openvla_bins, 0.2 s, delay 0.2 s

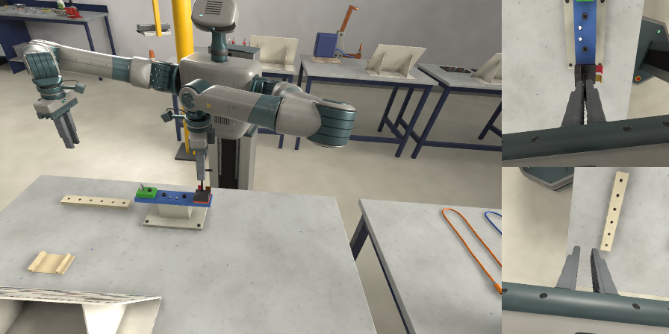R -614 -84 924, -6 80 59, -4 59 -81, 21. L -155 24 843, -6 80 59, -10 -59 80, 5. Base. Camera 724, 6 -80 -59

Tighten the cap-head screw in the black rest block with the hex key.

128 128 128 128 128 128 41 128 127 129 131 63 80 0 128 128 128
